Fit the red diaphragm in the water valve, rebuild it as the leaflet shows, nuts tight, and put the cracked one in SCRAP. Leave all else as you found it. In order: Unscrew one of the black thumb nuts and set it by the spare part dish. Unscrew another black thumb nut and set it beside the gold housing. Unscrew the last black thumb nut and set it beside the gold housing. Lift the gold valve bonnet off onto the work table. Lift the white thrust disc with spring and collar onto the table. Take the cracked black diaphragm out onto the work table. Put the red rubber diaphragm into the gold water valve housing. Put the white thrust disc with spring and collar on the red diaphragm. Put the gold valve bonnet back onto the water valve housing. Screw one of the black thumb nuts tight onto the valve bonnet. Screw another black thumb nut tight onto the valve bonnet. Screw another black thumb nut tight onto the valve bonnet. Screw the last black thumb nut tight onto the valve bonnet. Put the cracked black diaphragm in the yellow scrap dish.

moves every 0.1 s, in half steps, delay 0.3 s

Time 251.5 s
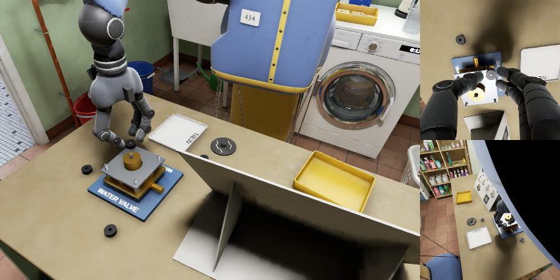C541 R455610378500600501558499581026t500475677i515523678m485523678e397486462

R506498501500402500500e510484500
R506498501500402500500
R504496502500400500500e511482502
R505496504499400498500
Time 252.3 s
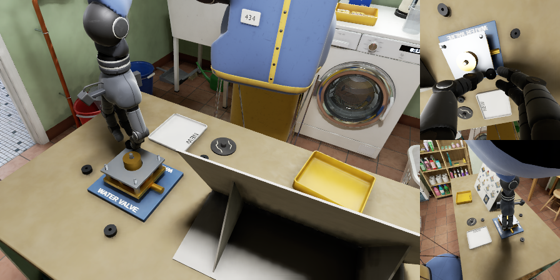C541 R457610378500600500425500566026t500475677i515523678m485523678e402478462

R502500503500404500500
R502502503500404500500e510486500
R501506504500408500500
R502504503499438498500
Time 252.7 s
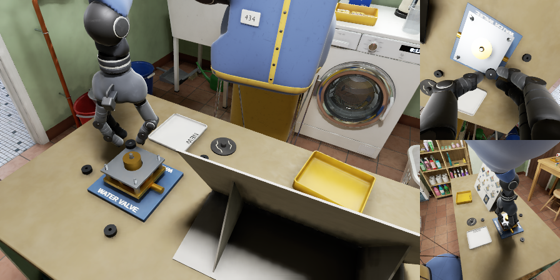C541 R457610378499600500400499500026t500475677i515523678m485523678e405474463

R504500502500474500500
R501498502
R503498500
Rt500503500i500499501m500499501
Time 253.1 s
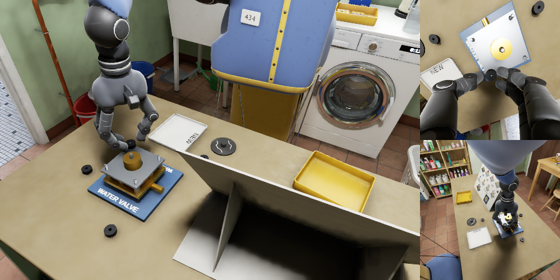C541 R457611379500600499414500448026t500475677i515523678m485523678e407471463

R503500500t500506500i500490501m500490501
R503506500m500490500e485520496
Rt500506500i500494500m500494500e478528496
R502504503t500503499i500498499m500498499e477528499
Rt500505498i500496498m500496498e479528498
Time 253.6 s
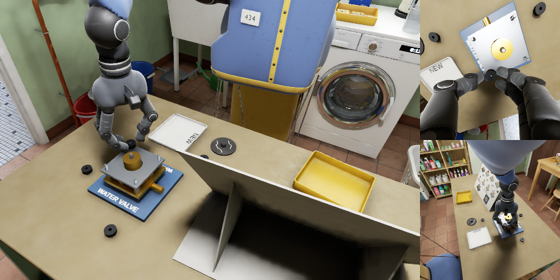C541 R457611379500600499415500447022t500477677i515521678m485522679e408471462

R504502502500504500500t500509496i500492497m500492497e478530496
R503502500500532500500t500512495i500489496m500489496e469542495
R503502500500568500500
R503502500500588500500
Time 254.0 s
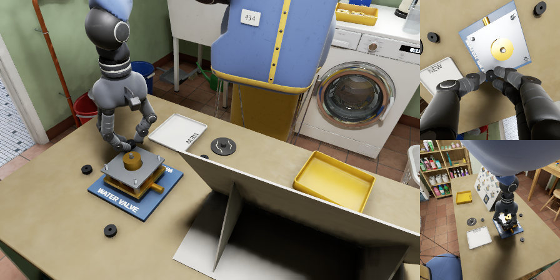C541 R457612379500600499415499447014t500480677i515517678m485517678e404476462

R503502500500594500500i500491497e488524494
R503502500500596500500
R503502500500596500500
R502502499500598500500e490522493
